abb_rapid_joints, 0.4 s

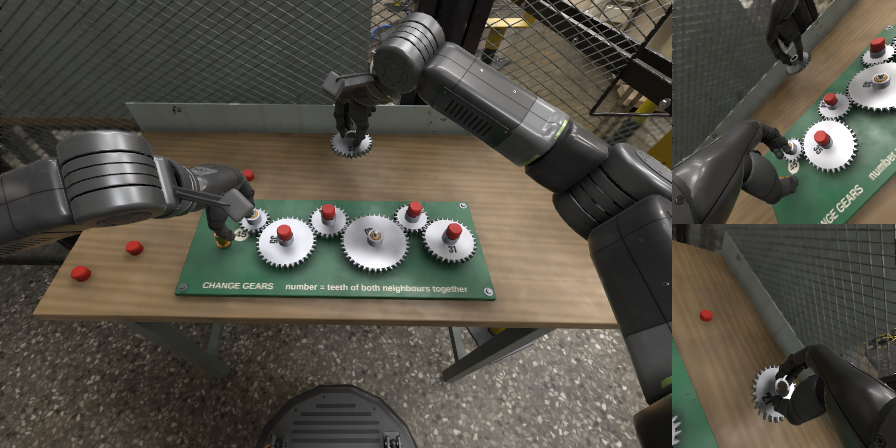R joints 80 22 -66 84 57 -74 29, 595 -32 97, 0 0 -100, 88 47 0, 19, tips 14 30 124, 24 64 125, 6 64 125, -10 43 56, -22 41 51. L joints 72 55 -64 139 53 -89 62, 389 160 89, 0 1 -100, -97 24 0, 32, tips 15 -23 124, 24 -70 125, 6 -70 125, -10 -40 61, -22 -39 56. Torso joints 264. Base. Head 0 50. Camera 101 0 482, 59 0 -81, 0 -100 0
T_ROB_R: MoveAbsJ [79.8,22.0,-66.4,84.0,56.5,-73.6,29.3], vmax, fine, tool0;
T_ROB_R: g_MoveTo 19.4;
T_ROB_R: Set_thumb [14.4,29.9,123.6];
T_ROB_R: Set_index [24.0,64.5,125.4];
T_ROB_R: Set_middle [5.7,64.1,124.6];
T_ROB_R: Set_ring [-10.5,42.8,55.8];
T_ROB_R: Set_little [-22.0,41.5,51.0];
T_ROB_L: MoveAbsJ [71.7,55.1,-64.1,138.6,53.5,-88.5,62.4], vmax, fine, tool0;
T_ROB_L: g_MoveTo 31.9;
T_ROB_L: Set_thumb [14.8,-23.2,124.3];
T_ROB_L: Set_index [24.0,-69.9,125.4];
T_ROB_L: Set_middle [6.3,-70.3,125.5];
T_ROB_L: Set_ring [-9.8,-40.1,60.8];
T_ROB_L: Set_little [-21.6,-39.3,55.6];
Set_torso [264.0];
Set_base [0.0,0.0,0.0];
Set_head [-0.1,50.4];

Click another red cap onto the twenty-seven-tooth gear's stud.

T_ROB_R: MoveAbsJ [79.9,15.0,-69.0,92.5,52.4,-79.3,40.6], vmax, fine, tool0;
T_ROB_R: g_MoveTo 4.3;
T_ROB_R: Set_thumb [17.9,55.0,114.2];
T_ROB_R: Set_index [22.0,49.7,120.4];
T_ROB_R: Set_middle [5.5,52.7,119.8];
T_ROB_R: Set_ring [-10.2,42.5,55.9];
T_ROB_R: Set_little [-21.6,41.4,51.1];
T_ROB_L: MoveAbsJ [67.2,77.6,-59.9,141.2,58.7,-76.3,57.1], vmax, fine, tool0;
T_ROB_L: g_MoveTo 32.5;
T_ROB_L: Set_thumb [14.9,-22.8,124.3];
T_ROB_L: Set_index [23.5,-70.0,125.4];
T_ROB_L: Set_middle [6.3,-70.2,125.4];
T_ROB_L: Set_ring [-9.8,-40.3,65.5];
T_ROB_L: Set_little [-21.0,-39.1,58.7];
Set_base [-0.1,0.2,0.0];
